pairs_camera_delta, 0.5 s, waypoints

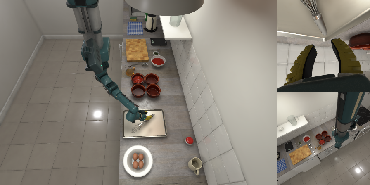R 84 198 1323, 61 8 79, -64 -52 56, 40. Base. Camera 1298, 3 -57 -82

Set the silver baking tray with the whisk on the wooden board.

position x=-67 y=-2 z=-27 rotation rx=-13.1 ry=+7.9 rz=-8.2 grip=+3 | base forward=+0 left=+0 turn_left=+0.0
